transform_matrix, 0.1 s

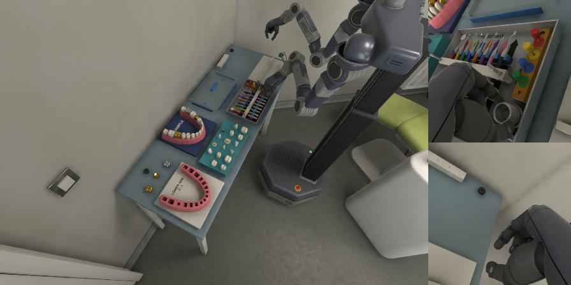R 507 -325 172, 0 0 -100, 99 -11 0, 9, tips 14 29 125, 16 64 126, 6 44 74, -10 41 66, -21 39 59. L 370 -20 35, 0 0 -100, -65 -76 0, 14, tips 15 -26 125, 15 -66 125, 7 -44 65, -10 -42 57, -22 -41 52. Base. Camera 191 1031 1025, 25 -47 -84, -88 -47 0
right matrix: 0.114 0.993 -0.003 0.507 0.993 -0.114 0.003 -0.325 0.003 -0.003 -1.000 0.172; gripper: 0.009; thumb: 0.014 0.029 0.125; index: 0.016 0.064 0.126; middle: 0.006 0.044 0.074; ring: -0.010 0.041 0.066; little: -0.021 0.039 0.059
left matrix: 0.756 -0.655 -0.002 0.370 -0.655 -0.756 0.000 -0.020 -0.001 0.001 -1.000 0.035; gripper: 0.014; thumb: 0.015 -0.026 0.125; index: 0.015 -0.066 0.125; middle: 0.007 -0.044 0.065; ring: -0.010 -0.042 0.057; little: -0.022 -0.041 0.052
base: 0.000 0.000 0.000

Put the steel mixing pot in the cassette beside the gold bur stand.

right matrix: 0.114 0.993 -0.002 0.507 0.993 -0.114 0.002 -0.325 0.002 -0.003 -1.000 0.172; thumb: 0.015 0.030 0.124; index: 0.015 0.064 0.125; ring: -0.010 0.041 0.065; little: -0.022 0.039 0.059
left matrix: 0.756 -0.655 -0.003 0.370 -0.655 -0.756 0.001 -0.019 -0.003 0.001 -1.000 0.032; thumb: 0.015 -0.025 0.125; index: 0.015 -0.067 0.125; ring: -0.011 -0.042 0.057; little: -0.021 -0.040 0.052
